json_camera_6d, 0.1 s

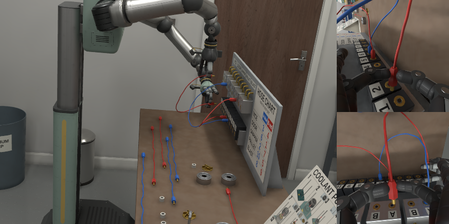R 186 -168 2078, -7 92 40, -6 -40 91, 8, tips 0 -14 126, 23 77 145, 0 12 132, -23 78 145. L 219 -42 2283, 7 76 -65, -10 65 75, 7, tips 0 14 128, 23 -78 145, 0 -10 131, -23 -87 141. Base. Camera 818, 9 -94 -34
{"right": {"position": [0.186, -0.168, 2.078], "rotation": [-0.996, -0.035, -0.085, -0.064, -0.401, 0.914], "gripper": 0.008, "thumb": [0.000, -0.014, 0.126], "index": [0.023, 0.077, 0.145], "middle": [0.000, 0.012, 0.132], "ring": [-0.023, 0.078, 0.145]}, "left": {"position": [0.219, -0.042, 2.283], "rotation": [-0.992, -0.011, -0.122, -0.100, 0.651, 0.752], "gripper": 0.007, "thumb": [0.000, 0.014, 0.128], "index": [0.023, -0.078, 0.145], "middle": [0.000, -0.010, 0.131], "ring": [-0.023, -0.087, 0.141]}, "base": [0.000, 0.000, 0.000]}

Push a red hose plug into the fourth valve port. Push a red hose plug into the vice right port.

{"right": {"position": [0.186, -0.169, 2.080], "rotation": [-0.996, -0.034, -0.085, -0.064, -0.400, 0.914], "gripper": 0.000, "thumb": [0.000, 0.000, 0.116], "index": [0.023, 0.077, 0.146], "middle": [0.000, -0.014, 0.113], "ring": [-0.023, 0.078, 0.145]}, "left": {"position": [0.226, -0.024, 2.248], "rotation": [-0.992, -0.004, -0.130, -0.101, 0.648, 0.755], "gripper": 0.000, "thumb": [0.000, -0.003, 0.116], "index": [0.023, -0.079, 0.145], "middle": [0.000, 0.015, 0.113], "ring": [-0.023, -0.089, 0.140]}, "base": [0.000, 0.000, 0.000]}
